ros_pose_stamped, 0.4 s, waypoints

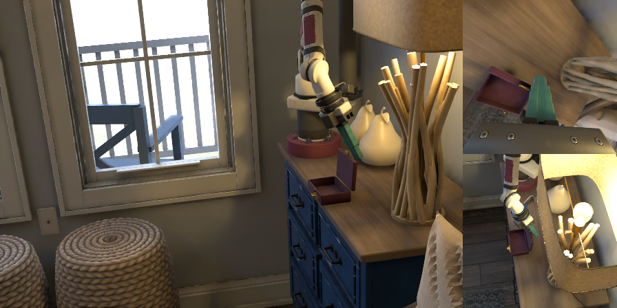R 267 277 113, -14 41 -90, 28 89 36, 0. Camera 1638 929 651, -75 -58 -33, -59 80 -7
pose: {position: {x: 0.2673, y: 0.2773, z: 0.1126}, orientation: {x: -0.122, y: -0.968, z: -0.197, w: 0.100}}
gripper: {position: 0.0000}

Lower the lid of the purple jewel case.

pose: {position: {x: 0.3055, y: 0.2412, z: 0.1009}, orientation: {x: -0.122, y: -0.967, z: -0.198, w: 0.099}}
